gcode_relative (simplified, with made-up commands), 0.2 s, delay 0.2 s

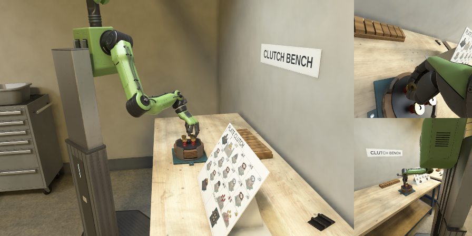R 306 -413 112, 1 6 -100, 5 -100 -6, 17, tips 16 32 124, 24 64 125, 6 64 125, -10 43 56. Base. Camera -659 -1279 646, 67 67 -32, 70 -71 -5

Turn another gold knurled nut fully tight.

G91 G1 X0.0 Y0.0 Z0.0 A0.0 B0.0 C0.0 S1.4
